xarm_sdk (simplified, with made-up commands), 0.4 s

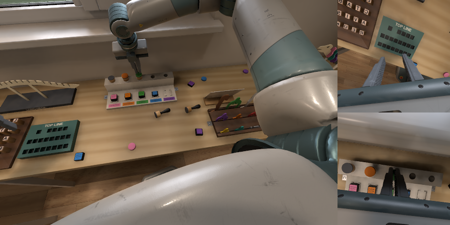R 659 -63 111, 29 -7 -95, -21 -98 1, 6. L 445 401 185, 0 -1 -100, 30 -95 1, 50. Base. Camera 120 -22 547, 49 -19 -85, -35 -94 0
right.set_servo_cartesian([659.0, -62.6, 111.4, 179.5, -17.3, -11.8])
right.set_gripper_position(41)
left.set_servo_cartesian([445.3, 401.1, 184.5, 179.6, 0.0, 17.5])
left.set_gripper_position(330)
base.move(0.0, 0.0, 0.0)

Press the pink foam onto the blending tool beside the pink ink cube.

right.set_servo_cartesian([658.6, -62.7, 114.0, 179.5, -17.4, -11.8])
right.set_gripper_position(54)
left.set_servo_cartesian([444.4, 401.1, 185.4, 179.6, -0.1, 17.5])
